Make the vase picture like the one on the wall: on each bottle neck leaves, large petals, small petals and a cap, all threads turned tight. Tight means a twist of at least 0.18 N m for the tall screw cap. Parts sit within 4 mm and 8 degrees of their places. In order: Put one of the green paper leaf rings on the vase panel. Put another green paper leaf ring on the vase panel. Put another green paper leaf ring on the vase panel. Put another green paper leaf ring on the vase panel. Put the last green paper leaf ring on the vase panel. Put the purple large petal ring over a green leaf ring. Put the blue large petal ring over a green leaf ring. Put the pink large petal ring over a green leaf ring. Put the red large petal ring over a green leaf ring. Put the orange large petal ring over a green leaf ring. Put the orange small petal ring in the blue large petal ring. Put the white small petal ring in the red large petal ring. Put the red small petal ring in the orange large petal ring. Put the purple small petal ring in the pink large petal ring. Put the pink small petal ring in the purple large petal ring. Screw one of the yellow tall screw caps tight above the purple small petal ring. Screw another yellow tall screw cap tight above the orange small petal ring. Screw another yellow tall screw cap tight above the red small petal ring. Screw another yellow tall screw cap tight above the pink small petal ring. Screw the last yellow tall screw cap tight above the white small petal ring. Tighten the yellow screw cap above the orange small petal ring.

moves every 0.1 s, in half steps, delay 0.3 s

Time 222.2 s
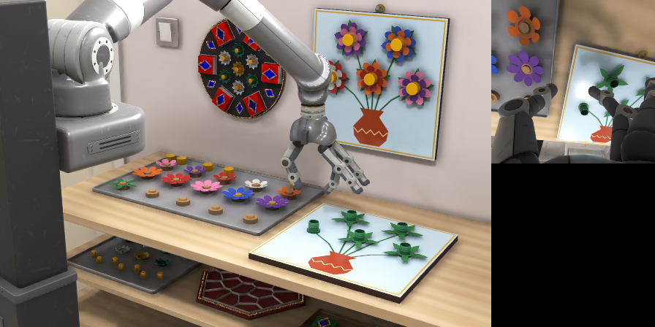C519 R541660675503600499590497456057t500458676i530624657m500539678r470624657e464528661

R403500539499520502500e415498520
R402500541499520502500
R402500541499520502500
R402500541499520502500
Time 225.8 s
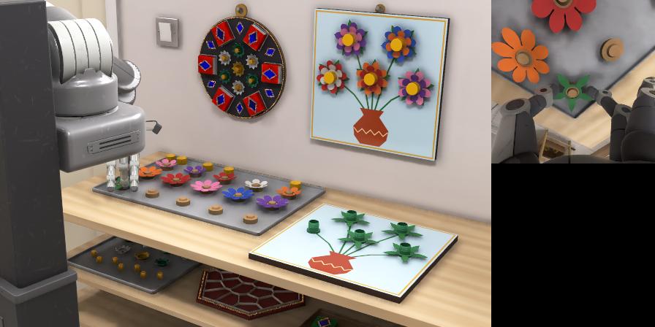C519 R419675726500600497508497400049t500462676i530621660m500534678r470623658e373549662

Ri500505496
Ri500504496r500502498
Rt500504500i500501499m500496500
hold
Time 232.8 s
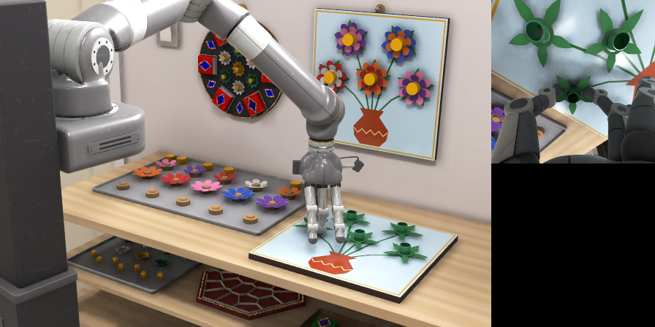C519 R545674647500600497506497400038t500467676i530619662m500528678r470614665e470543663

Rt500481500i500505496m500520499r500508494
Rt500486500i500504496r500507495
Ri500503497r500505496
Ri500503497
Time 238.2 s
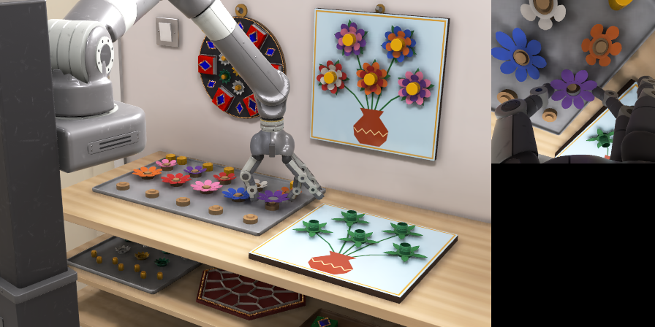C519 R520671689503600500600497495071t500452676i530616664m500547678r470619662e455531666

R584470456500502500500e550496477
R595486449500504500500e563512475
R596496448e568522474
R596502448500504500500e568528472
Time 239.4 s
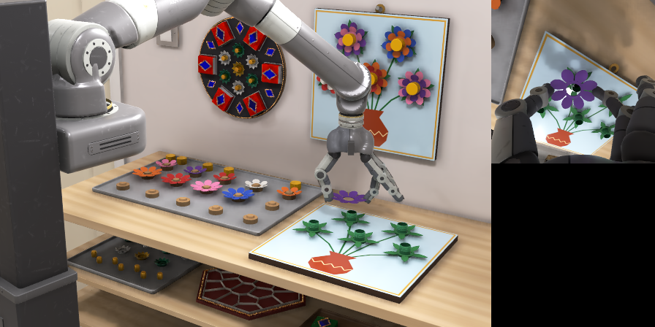C519 R566664664502600499599498489071t500452676i530614665m500547678r470619662e484538651

hold
hold
R500500500
hold
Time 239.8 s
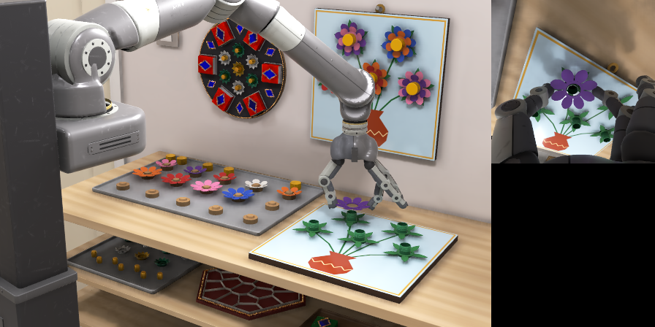C519 R568667663502600499599498488071t500452676i530614665m500547678r470619662e486542650

R499504496
R498506493500502500500
R498508493
R498508493
R497508495
R499508497
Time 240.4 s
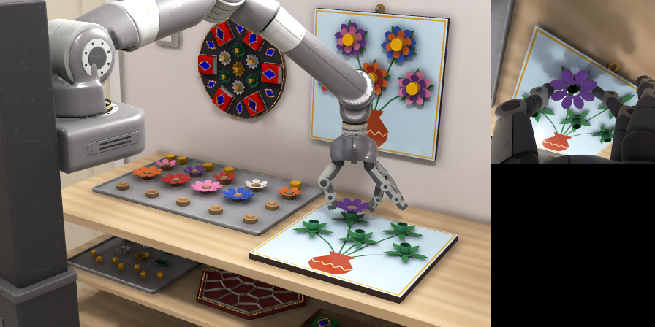C519 R568668663502600499599498487071t500452676i530614665m500547678r470619662e486542650

R499508497
R500510500
R500510500
R500510500
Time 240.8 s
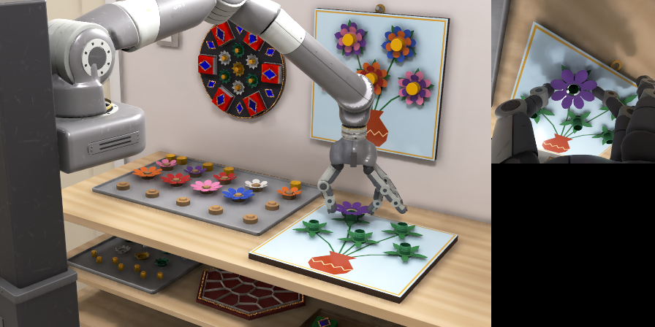C519 R567670662502600499599498487071t500452676i530614665m500547678r470619662e487542650

R500506500
hold
hold
Rt500501500r500499500
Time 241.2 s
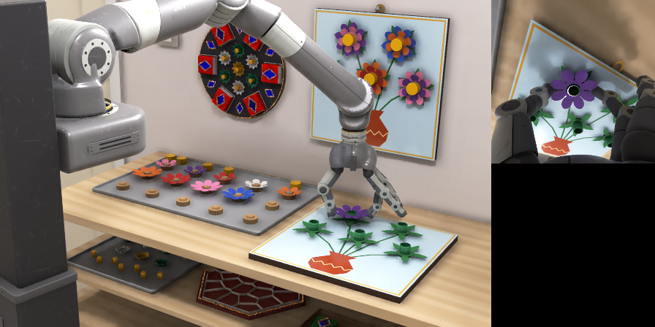C519 R567672662502600499599498487071t500452676i530614665m500547678r470619662e487544650

Rm500499500r500499500
Rt500499500m500501500r500501499
Rt500498500m500502500r500502499
Rt500496500m500504500
Rt500495500m500505500
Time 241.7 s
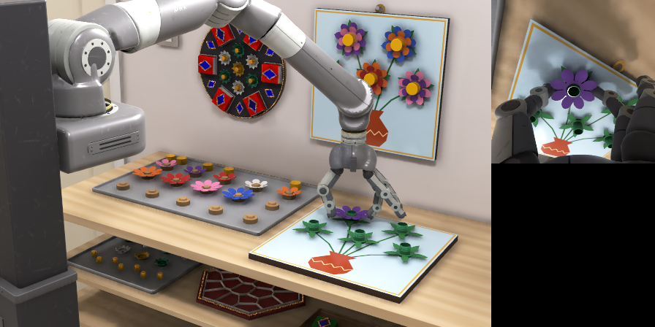C519 R567672662502600499599498487071t500452676i530614665m500547678r470618663e487544650

Rt500493500i500505496m500505500r500502499
Ri500508494r500503497
Ri500508494r500504497
Ri500506496r500504496
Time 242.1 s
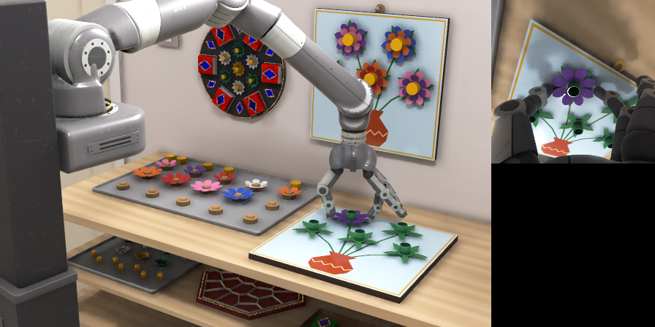C519 R567672662502600499599498487078t500449676i530614665m500550678r470620661e487544650

hold
R500492500i500501499
R500482500i500501499
R499468502
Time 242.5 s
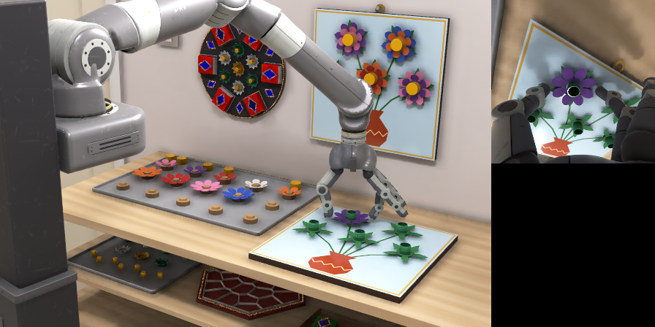C519 R567672662502600499599498487086t500444676i530623658m500553678r470622659e487544650

R492458504i500503497
R472456516500498500500
R449460532500496500500
R431474542498494499500i500503497
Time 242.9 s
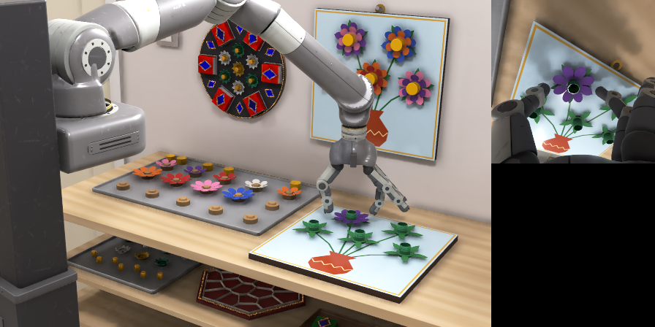C519 R567668662503600499599497487086t500444676i530623659m500553678r470624657e486541650

R423490546496492501500
R421500547497490501500e441484533
R423500548497492501500
R421500547497492501500
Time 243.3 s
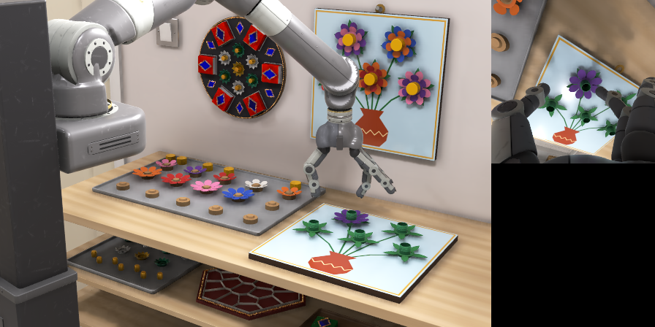C519 R557660668503600500599497490086t500444676i530622659m500553678r470625657e478531654

R420500549498490499500
R420500549497490501500
R421500547497492501500
R421500547497492501500
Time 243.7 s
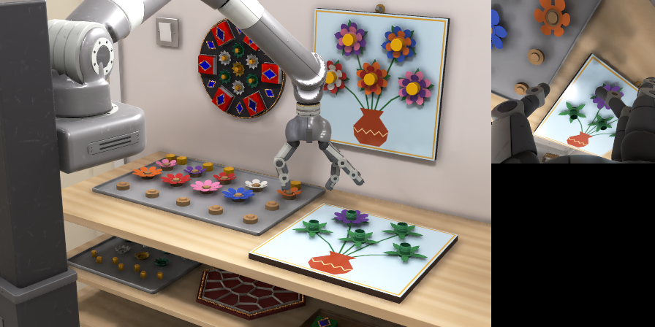C519 R539660679503600498600497497086t500444676i530622659m500553678r470625657e464527660

R421500547497492501500
R423502548498492499500
R423506548498490499500e439504518
R428514544497490501500
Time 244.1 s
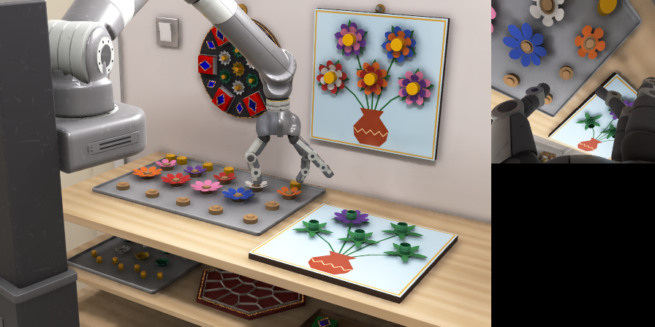C519 R522660689503600496600497504086t500444676i530622659m500553678r470625657e451524664

R437522536497492501500
R455528527497492501500
R473530516498492499500
R487526508500492500500
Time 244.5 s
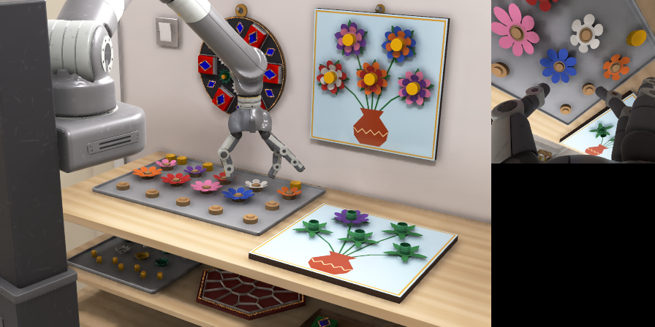C519 R504661700504600495599497511086t500444676i530622659m500553678r470625657e439525668

R494520504
R500510500
hold
hold
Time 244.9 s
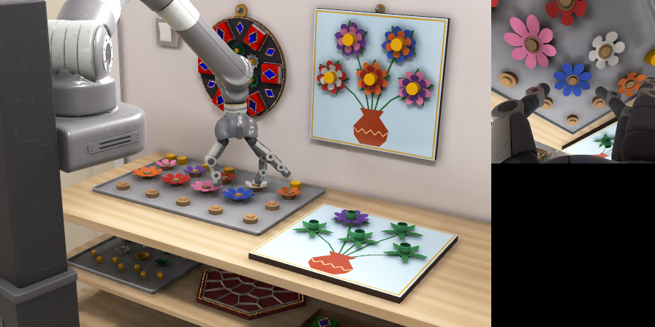C519 R497668704504600494598497517086t500444676i530622659m500553678r470625657e435529670

hold
R500510500500498500500i500503497m500499500
R503520499t500502500i500501499m500496500r500497503
R503526499i500503497m500499500r500501500
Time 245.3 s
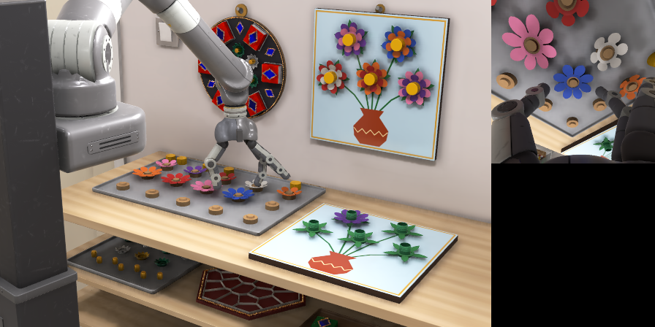C519 R497669704504600494598497517086t500444676i530622659m500553678r470625657e436530671

R500526500t500503500i500502498m500496500r500498502
R499524497t500501500i500505496m500501500r500501499
R500516500500500500500
R500508500i500503497
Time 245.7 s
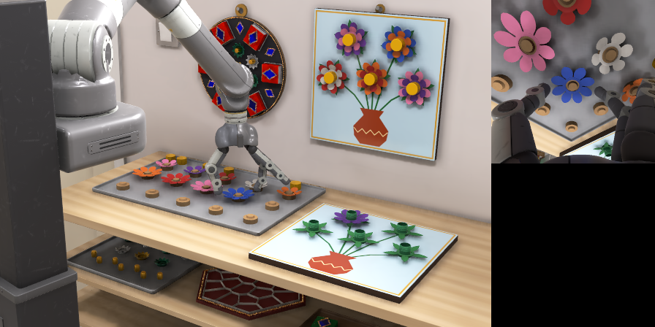C519 R498673704504600494598497518083t500445676i530621660m500551678r470625657e437533671

hold
hold
Rr500503497
Rt500504500m500496500
